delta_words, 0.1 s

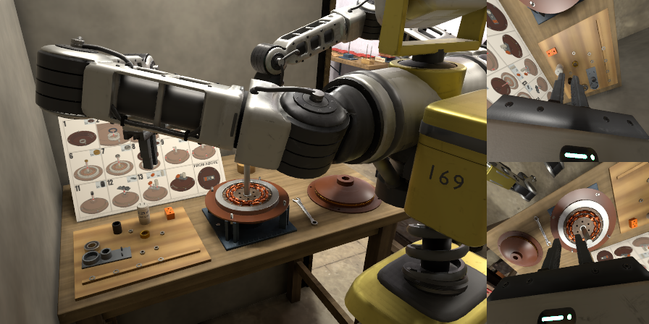R 53 335 773, 0 100 -1, -98 0 -18, 28. L -216 347 747, 1 100 0, -22 0 -98, 14. Base. Camera 542, 0 42 91, 100 1 0

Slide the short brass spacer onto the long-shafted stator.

R near 1 tipaway 0 L right 0 tipaway 0 B460501465
